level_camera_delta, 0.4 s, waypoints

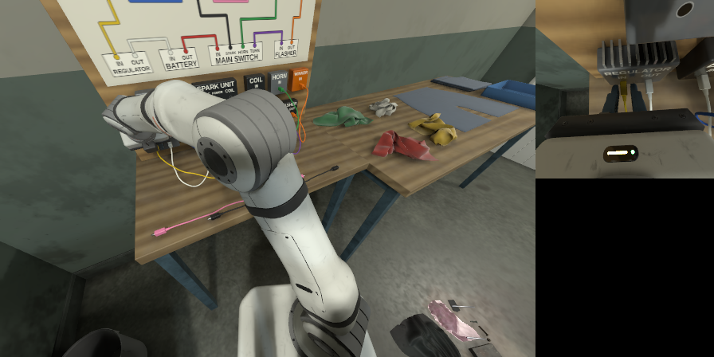R -389 358 522, -29 77 57, 89 0 46, 20. Base. Camera 1255, 0 70 71, 100 0 0

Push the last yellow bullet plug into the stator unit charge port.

R506490489501501500499 B500500500
